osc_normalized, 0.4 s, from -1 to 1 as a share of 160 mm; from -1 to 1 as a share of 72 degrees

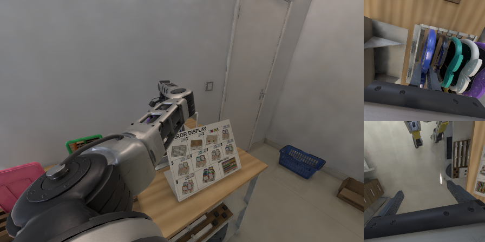R 323 -110 405, 0 0 -100, 0 100 0, 110. L 390 653 251, 0 0 -100, 9 100 0, 15. Base. Head 55 25. Camera 93 75 563, 52 74 -42, 82 -57 0

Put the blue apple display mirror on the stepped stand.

[0.000, 0.000, 0.000, 0.000, 0.000, 0.000, -1.00, 0.009, 0.055, -0.070, 0.000, 0.000, 0.000, 1.00, 0.000, 0.000, 0.000, 0.000, 0.000]
